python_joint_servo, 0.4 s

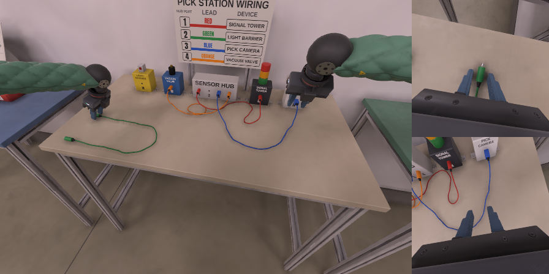R joints 118 69 -114 132 -107 81 -99, 650 -352 1035, 42 -14 -90, -31 -95 0, 32. L joints 103 48 -119 93 -107 81 -62, 869 417 877, 15 41 -90, 94 -34 0, 32. Torso joints 619. Camera 145 -8 1383, 72 -6 -69, -9 -100 0
right.servo_j([2.057, 1.213, -1.983, 2.303, -1.876, 1.411, -1.720])
right.gripper.move(0.032)
left.servo_j([1.789, 0.831, -2.074, 1.623, -1.860, 1.415, -1.080])
left.gripper.move(0.032)
torso.move(0.619)

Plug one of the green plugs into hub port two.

left.gripper.move(0.000)
